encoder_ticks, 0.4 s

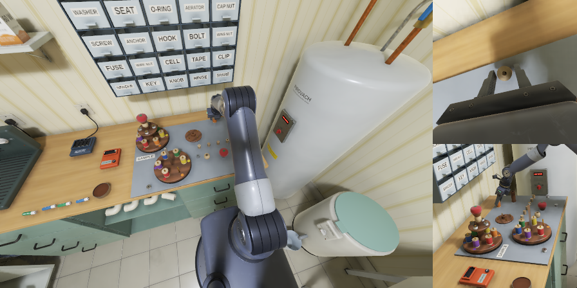R joints 1 62 57 0 34 -1, 758 -1 45, 46 0 -89, 1 -100 1, 42. Torso joints 560. Base. Camera 23 144 700, 61 -13 -78, -20 -98 1
2054,2753,2691,2054,2431,2034,42,560,0,0,2048

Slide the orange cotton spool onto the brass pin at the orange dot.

2054,2754,2694,2053,2427,2035,42,560,0,0,2048
